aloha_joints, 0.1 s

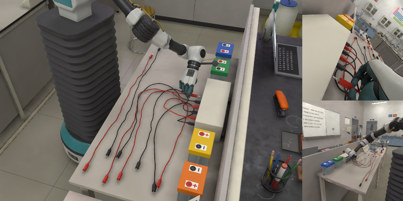R joints -31 62 71 47 -97 155, 17 -700 42, -25 -9 -97, -94 -21 26, 0, tips 17 36 106, 19 54 107, 7 45 62, -10 42 56, -22 42 51. Torso joints 412. Base. Camera -987 -1188 1019, 60 43 -67, 58 -81 0
[-0.540, 1.087, 1.246, 0.816, -1.694, 2.704, 0.00, 0.017, 0.036, 0.106, 0.019, 0.054, 0.107, 0.007, 0.045, 0.062, -0.010, 0.042, 0.056, -0.022, 0.042, 0.051, 0.412, 0.000, 0.000, 0.000]

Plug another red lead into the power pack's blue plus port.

[-0.506, 1.069, 1.214, 0.786, -1.699, 2.677, 0.00, 0.018, 0.040, 0.104, 0.020, 0.049, 0.105, 0.007, 0.045, 0.062, -0.010, 0.043, 0.056, -0.021, 0.041, 0.051, 0.412, 0.000, 0.000, 0.000]
